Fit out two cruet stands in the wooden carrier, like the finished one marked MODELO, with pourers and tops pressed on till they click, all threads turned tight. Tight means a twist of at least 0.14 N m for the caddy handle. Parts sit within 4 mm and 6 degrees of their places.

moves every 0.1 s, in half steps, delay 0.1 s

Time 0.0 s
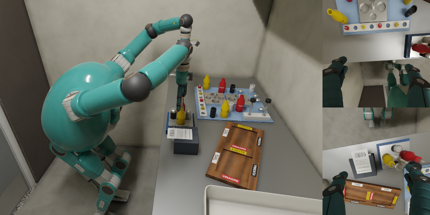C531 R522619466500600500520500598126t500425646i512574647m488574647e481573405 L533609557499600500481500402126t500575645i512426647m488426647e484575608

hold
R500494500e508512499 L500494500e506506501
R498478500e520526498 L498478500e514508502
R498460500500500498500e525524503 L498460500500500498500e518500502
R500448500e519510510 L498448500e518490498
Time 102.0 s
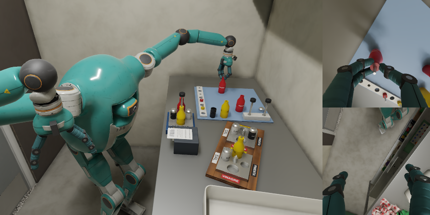C531 R435602358501600500589500546126t500425646i512574647m488574647e366570357 L604643582501600502545502411009t500513643i512487645m488487645e530576574

L500476498
L497460490
L484460468
L475466443
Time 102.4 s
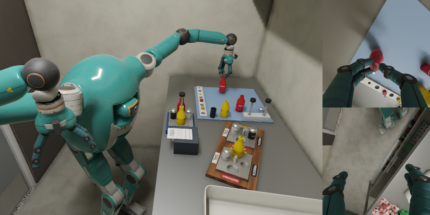C531 R436601359500600499589500546126t500425646i512574647m488574647e366570357 L604639582500600502544502410009t500513643i512487645m488487646e529575575

L466474420
L458476404e474488515
L453478393
L452478389
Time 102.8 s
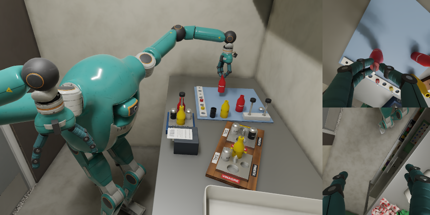C531 R436601359500600499589500546126t500425646i512574647m488574647e366570357 L597633565500600502544502410009t500513643i512487645m488487646e523571578

L452480389
L452482387
L452482387
L454480385
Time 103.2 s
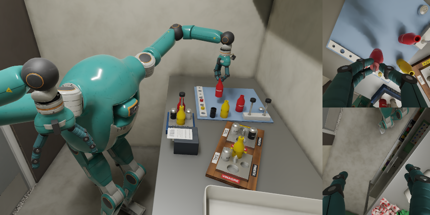C531 R436601359500600499589500546126t500425646i512574647m488574647e366570357 L587628541500600502544502410009t500513643i512487645m488487646e522570578

L460480384
L464482384
L468482383e558516451
L469480381e561508438
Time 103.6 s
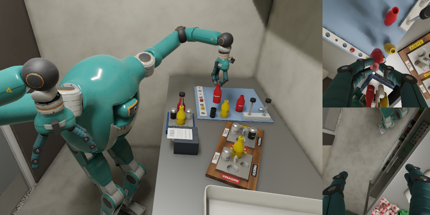C531 R436601359500600499589500546126t500425646i512574647m488574647e366570357 L578624516500600502544502410009t500513643i512487645m488487646e531572572

L473480380e563508426
L477480378e564512414
L483482379e561510402
L487480379e552508399
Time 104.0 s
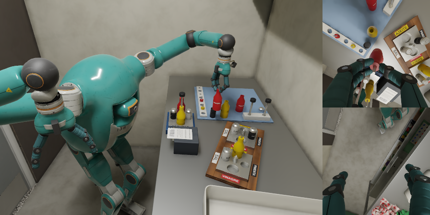C531 R436601359500600499589500546126t500425646i512574647m488574647e366570357 L572620490500600502544502410009t500513643i512487645m488487646e545575557

L489480376e543500390
L493482376
L499480375
L501480377e512480382
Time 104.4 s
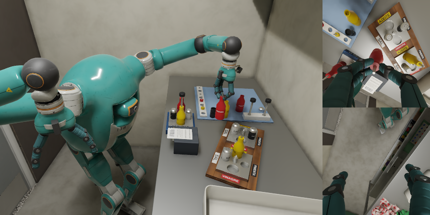C531 R436601359500600499589500546126t500425646i512574647m488574647e366570357 L570616463499600502544502410009t500513643i512487645m488487646e555575533

L503480379e498474381
L503480379e489482376
L505486378e479488376
L505492378
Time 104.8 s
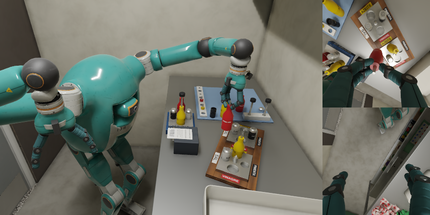C531 R436601359500600499589500546126t500425646i512574647m488574647e366570357 L571612437499600503544503410009t500513643i512487645m488487646e555571506

L504508387
L504528399
L504552421
L505570443
